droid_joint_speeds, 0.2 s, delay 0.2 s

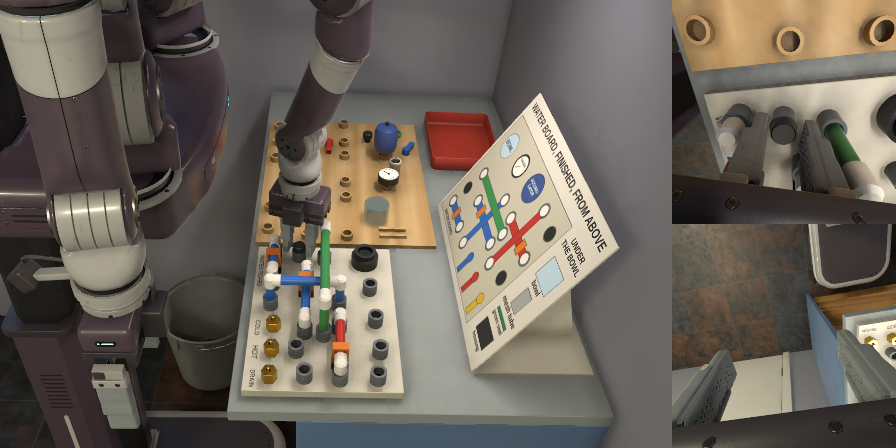R joints 80 11 25 142 -2 2 -78, 94 -381 247, 0 0 -100, 0 100 0, 94. L joints -33 65 13 123 0 -21 -74, 259 57 52, -1 0 -100, 96 -30 -1, 31. Torso joints 932. Base. Camera 278 -832 828, 4 77 -63, 100 -2 4

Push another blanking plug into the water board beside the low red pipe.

[0.00, 0.00, 0.00, 0.00, -0.01, 0.00, 0.01, 0.00, 0.01, -0.49, -0.04, 0.36, 0.00, 0.16, -0.01, 0.67, 0.000, 0.000, 0.000, 0.00]
